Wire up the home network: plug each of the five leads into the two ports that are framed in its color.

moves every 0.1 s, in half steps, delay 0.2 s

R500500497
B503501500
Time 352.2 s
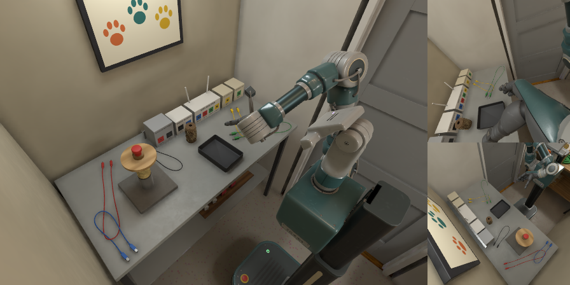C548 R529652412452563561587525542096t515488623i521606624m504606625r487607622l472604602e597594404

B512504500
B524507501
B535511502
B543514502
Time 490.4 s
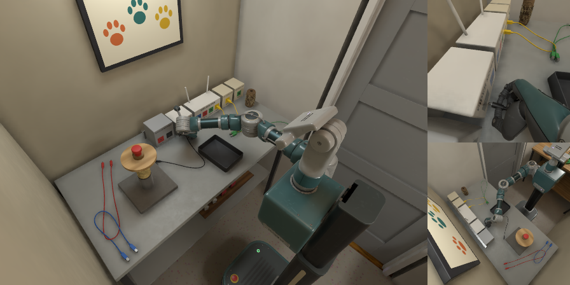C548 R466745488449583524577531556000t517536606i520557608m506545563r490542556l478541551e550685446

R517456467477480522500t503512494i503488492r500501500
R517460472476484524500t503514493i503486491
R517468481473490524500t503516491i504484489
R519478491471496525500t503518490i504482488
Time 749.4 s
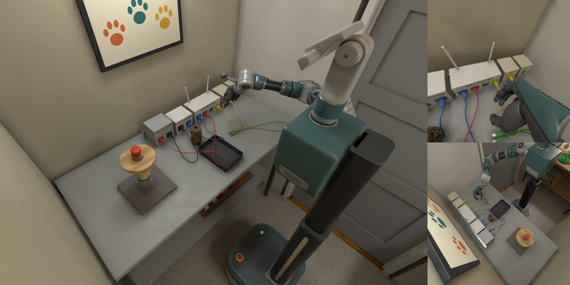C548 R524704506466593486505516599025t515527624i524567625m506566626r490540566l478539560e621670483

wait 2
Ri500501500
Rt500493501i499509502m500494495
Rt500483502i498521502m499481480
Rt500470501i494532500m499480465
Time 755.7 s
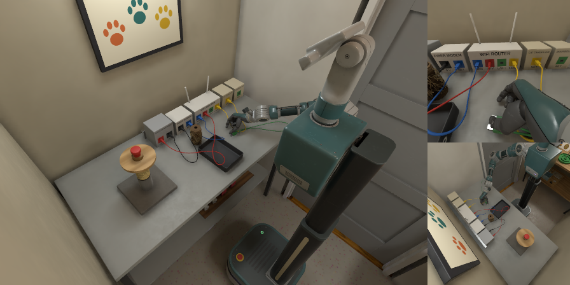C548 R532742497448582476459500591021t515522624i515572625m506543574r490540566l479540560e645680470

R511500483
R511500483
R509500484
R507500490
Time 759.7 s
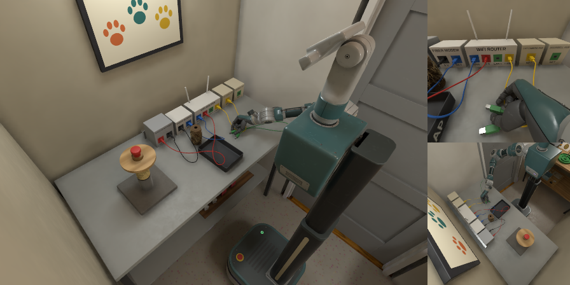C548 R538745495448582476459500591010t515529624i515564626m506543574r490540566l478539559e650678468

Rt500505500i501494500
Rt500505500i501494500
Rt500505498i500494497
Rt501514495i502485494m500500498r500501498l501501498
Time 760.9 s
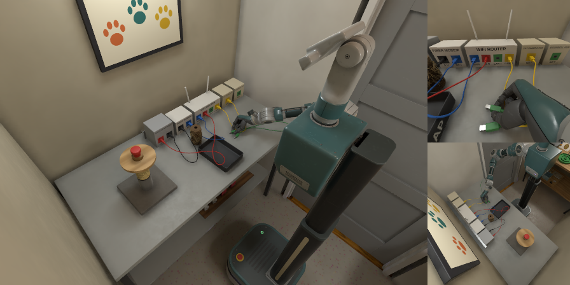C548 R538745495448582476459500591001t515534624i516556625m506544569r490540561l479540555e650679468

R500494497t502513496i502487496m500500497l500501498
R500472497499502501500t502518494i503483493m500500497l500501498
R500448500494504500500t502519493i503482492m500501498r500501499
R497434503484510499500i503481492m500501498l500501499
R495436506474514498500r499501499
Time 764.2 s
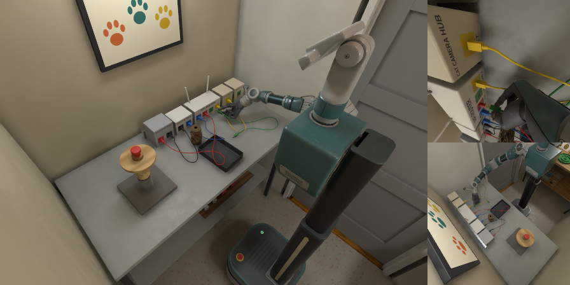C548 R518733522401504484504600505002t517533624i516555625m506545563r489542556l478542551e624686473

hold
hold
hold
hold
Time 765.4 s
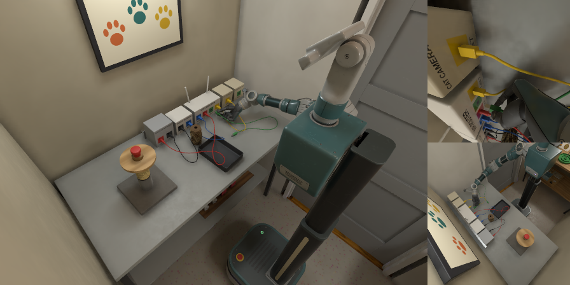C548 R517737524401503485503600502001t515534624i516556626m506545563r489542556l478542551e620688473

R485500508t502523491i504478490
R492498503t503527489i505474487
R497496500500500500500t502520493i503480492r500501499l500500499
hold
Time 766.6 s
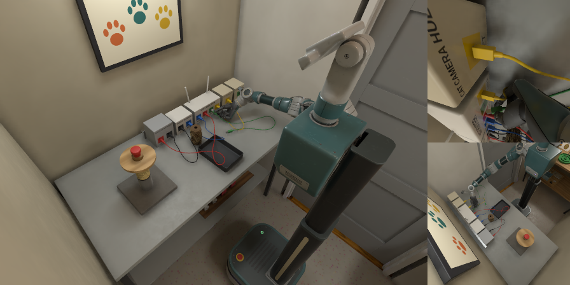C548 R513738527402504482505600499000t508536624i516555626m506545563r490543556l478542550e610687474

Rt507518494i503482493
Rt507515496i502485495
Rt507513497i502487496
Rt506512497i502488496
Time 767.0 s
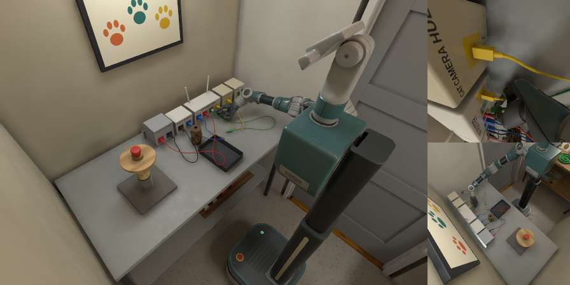C548 R513738527402504482505600499000t509535624i516555626m506545563r490543556l478542550e610687474

Rt505512497
Rt505511497i502488496l501500501
Ri502489496m500500501r500499500
Rt504510498r500499501
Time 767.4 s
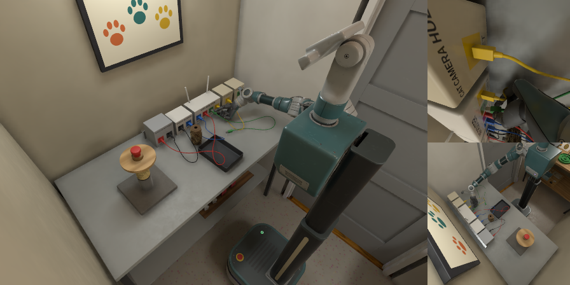C548 R513738527402504482505600499001t511534625i516556626m506545563r490543556l478542550e610687474

Rm500500502
Ri501490497r500500501l501499501
hold
R500498497497502497500r500500501l500499501
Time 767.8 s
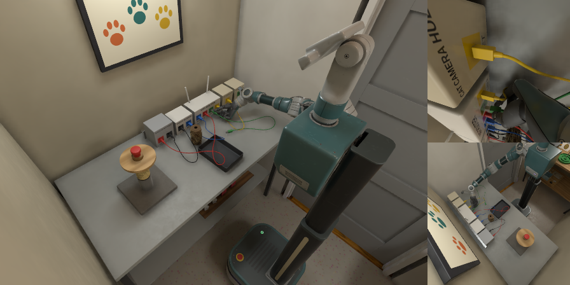C548 R513738527402504482505600499002t513533625i516555626m506545564r490543557l478542551e610687474

R500496497490504493500m500499501l500500501
R500496497485504492500
R500496497483506492500
R501496496487506494500
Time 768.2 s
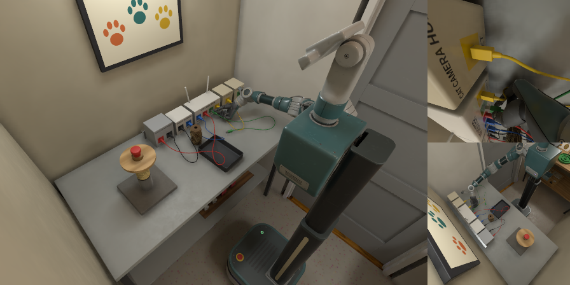C548 R513738527402506483507600495002t513534625i516556627m506545565r490543558l478541552e610686475

R501496496493502496500
R500498497499500499500
hold
hold
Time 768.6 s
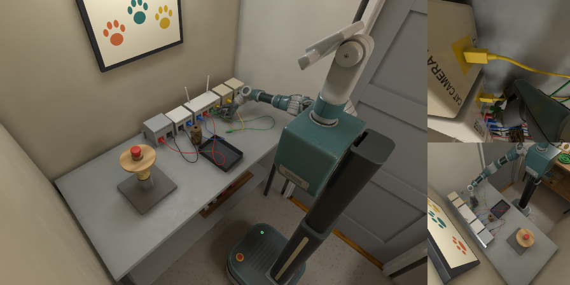C548 R513737527401509486511598486002t513534625i516556627m507544565r490543558l478541553e609685476

hold
R501498496503500503500
R501498499506500508500
R501498501506500508500
R499500501
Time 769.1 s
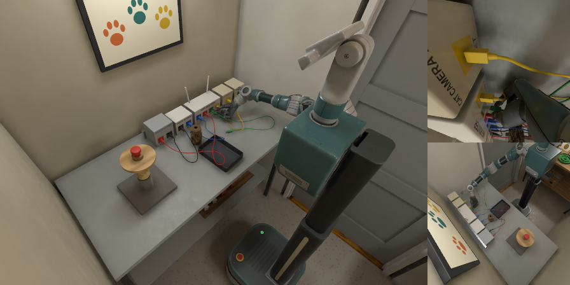C548 R513738527401508486510599487002t513534625i516556627m507544565r490543558l478541553e609685476

R496500502
R493498502
R494498503
R494498503
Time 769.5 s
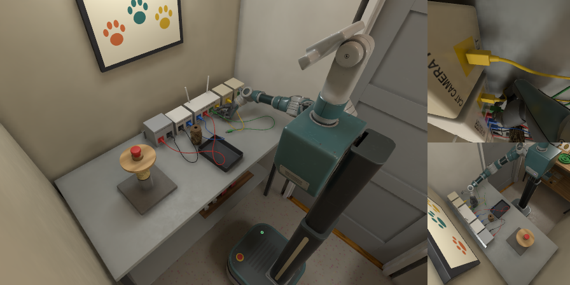C548 R512738528401505486507599489002t513534625i516556627m507544565r490543558l478541553e608686475

R501498496t503511497i502488497
Rt503512497i502488496m500501499
Rr500500499l500500499
R500496497i502487496
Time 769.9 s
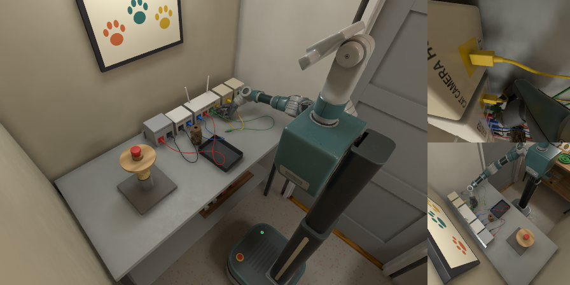C548 R512738529401505486507599489001t513534625i516556627m507544565r490543558l478541553e607686475

Rm500500499l500501499
hold
Rt503511497i502489496
Ri502488496m500500501l501500501
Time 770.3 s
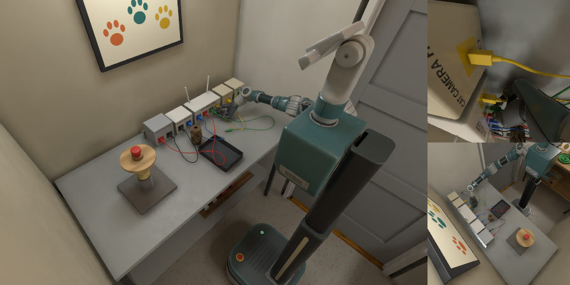C548 R512738529401505486507599489002t513534625i516556627m506545564r490543557l478541552e608686475

Rt503515496i503486495
R499496499t502513496i502487496m499500500l501500500
R497496500m500500499
R494496500t503514496i502485495r500500499l500500499
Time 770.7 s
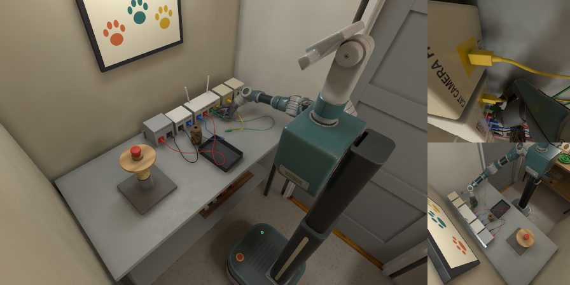C548 R512738529401505486507599489002t513534625i516556627m507545564r490543557l478542552e608686475

R493496502t504516495i503482494
R494496500501502501500t504517495i503481493m500500499
Rt504519494i503479492
Rt504520493i503477491r500501499
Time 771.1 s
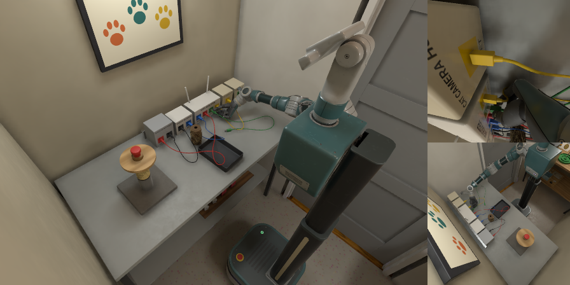C548 R512738529401505486507599489001t513535625i517557627m506545564r490543557l478542551e607686475

Rt504522493i504477491
hold
hold
R497496500
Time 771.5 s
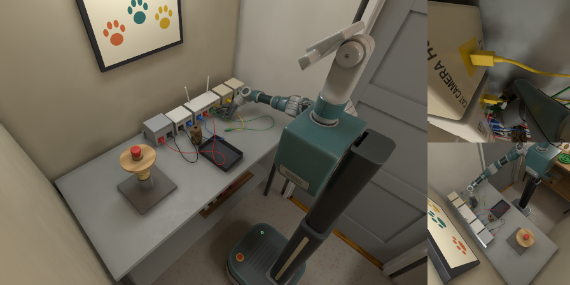C548 R511738529401505486507599489000t512535625i516556627m506545563r490543556l478541551e607686475

R497496500500512500500
R497494497500524500500
R498494496500530500500
R498496496500530500500
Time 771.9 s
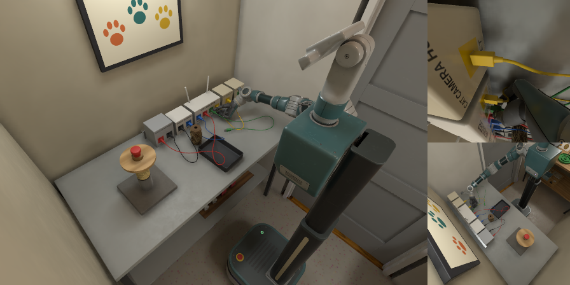C548 R511738530401505490506599489000t511536625i516557627m506545563r490543556l478542551e608686475

R498496496499532501500
R498496496499532501500
R500496497499532499500
R500494497499530499500
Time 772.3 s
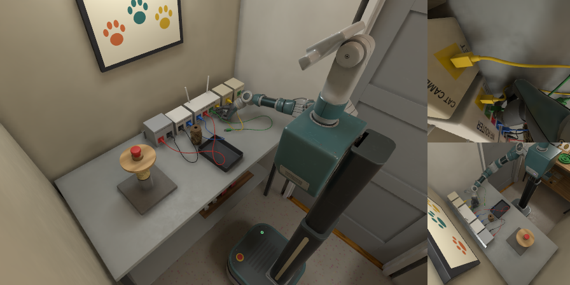C548 R511738529400506508505599488000t511536625i516557627m506545563r490543556l478542551e616688473

hold
R500496500501508501500
hold
hold
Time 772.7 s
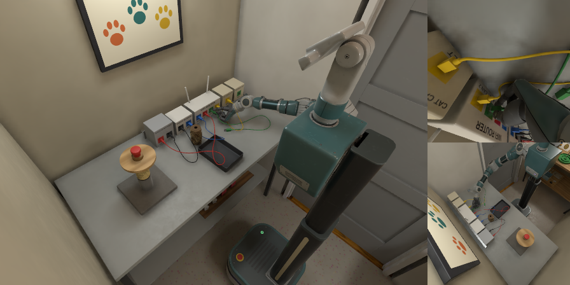C548 R511738529404507529503599486000t511536625i516557627m506545563r490543556l478541551e620688473

R499496499
R497496494t505514495i503483494m500500502r500499502l500499501
R498496493t505503498i501496497m500500504r500499504l500499503
R498496493t504495499i500505498m500498508r500496507l501498507
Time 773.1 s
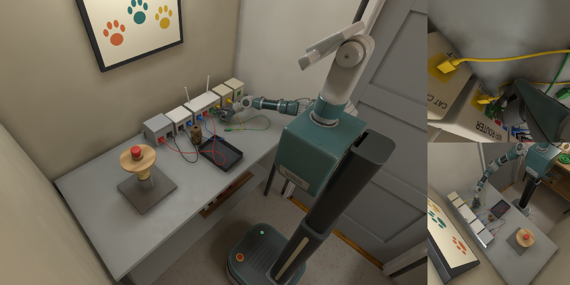C548 R511738529405506530502599487000t511536625i516557627m506545563r490543556l478541551e621688473

Rt503494500i499507498m500499509r500498508l501498507
R503498494t503494500i499506499l501499506
R508500488508498500500t501496500m500500502
R515500481517494499500t500499500i500501500m500500501l500500503
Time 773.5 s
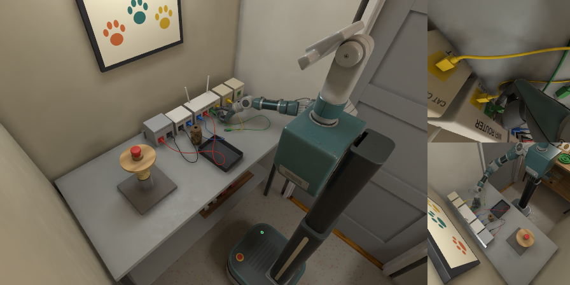C548 R511737529405506530502599487005t515533624i516561625m506543571r490540563l479539557e621688473

R519500476521492500500
R519498479521494500500l500500501e527496497
R511498485514496499500l500500499
hold
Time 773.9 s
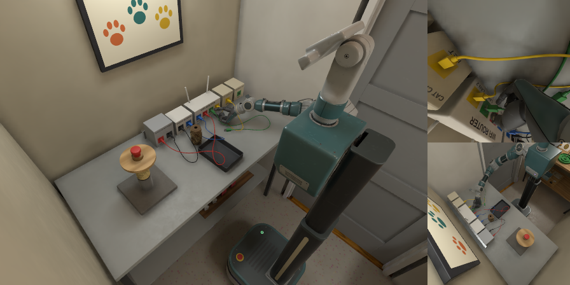C548 R513737526404503527502600497010t515529624i515564625m506543574r490540566l479539561e625688472

hold
hold
R497500494
R495502493t500503500i500499500
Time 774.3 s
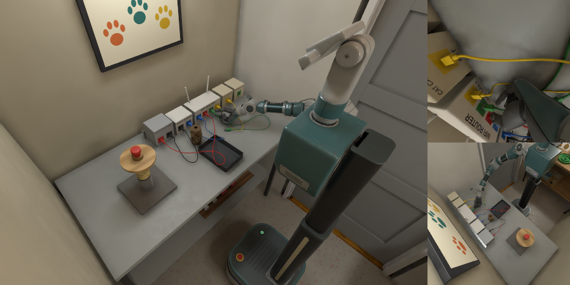C548 R515737524403502525503600503010t515529624i515564625m506543574r490540566l479539560e628687472

R495502493t500505500i500497500
hold
Rt500505500i500497500
Rt500504500i500496500
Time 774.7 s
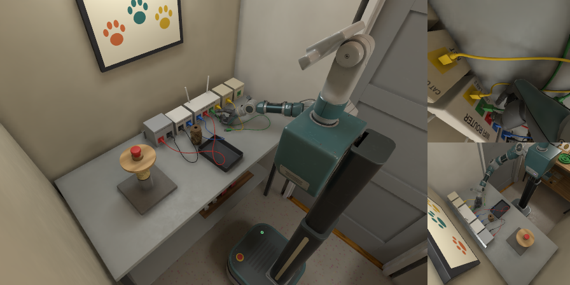C548 R514738524403502525503600503006t515533624i516563625m506543574r490540566l479539560e627688471

Rt500504500
Rt500504500i501496500
Rt500504500i501496500
Rt500504500
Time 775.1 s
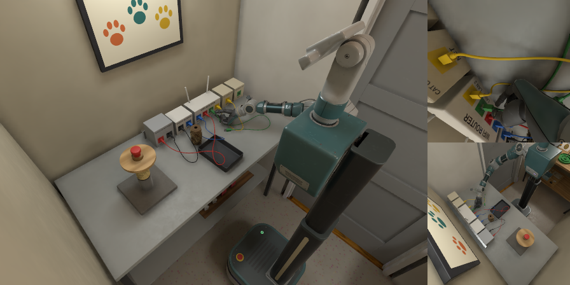C548 R514738524403502525503600503000t515537624i516559625m506543574r490540566l479539560e627688471

Rt500505500i500496500
Rt500504499i500497499l500500499
Rt501509497i501492497m500500499r500500499l500501498
Rm500500497r500500498
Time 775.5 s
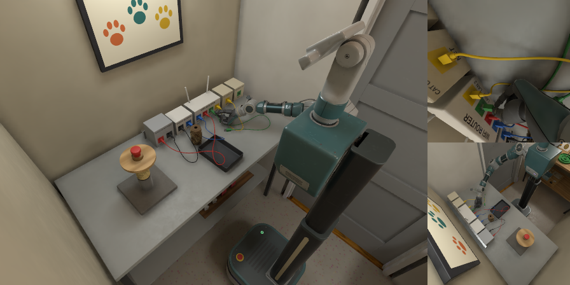C548 R514738524403502525503600503000t515541625i516556626m506543574r490540566l479539560e627688471

Rr500500497l501500498
Rt500506498m500500497l501500498
hold
Rr500501499
hold
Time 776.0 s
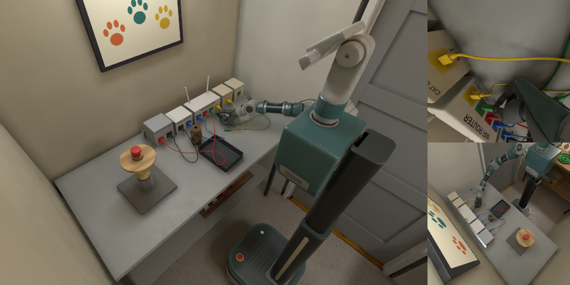C548 R514738524403502525503600503000t516543624i517553624m506543570r490540563l479539557e627688471

R497498497l500500499
R494496500
R493496502
R492494503
R492494506i501495499
R492494509
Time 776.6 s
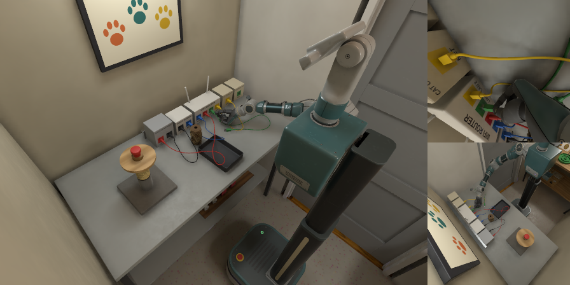C548 R514738524403502525503600502000t515544624i517553624m506543570r490541562l479539556e626688471

R492492512t501507498
R491490516t501508497i501494498
R491490519t501510497i501493498m500501499r500500499
R490488520i501492497l500501499
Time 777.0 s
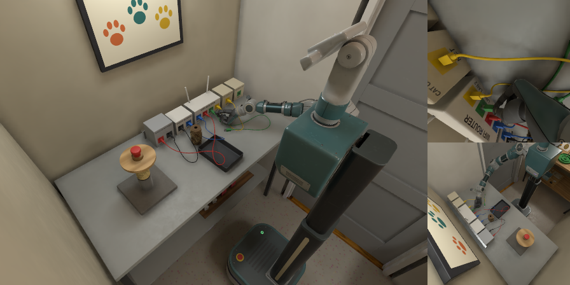C548 R514738524403503525504600502000t515542624i517553625m507543570r490541562l479539556e626688472

Rt501507498i501495498
Rt501508497i501493498
Rt501509496i501492497
Rt502511496i502491497m500500499r500500499
R487488520t502512496i502490496
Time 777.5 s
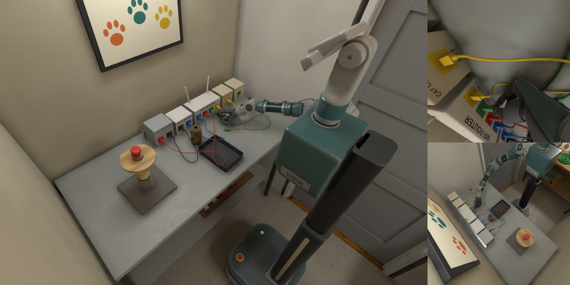C548 R514738525403503524504600501000t515543624i516553625m507544569r490541561l479540555e625687472

R486484525t502513496i502489496l500500499
R484480529t502514495i502488495m500500499r500501499
Rt502515494i502487494m500500498r500501498l500500499
Ri503486494
R482490516t502511495i502490496
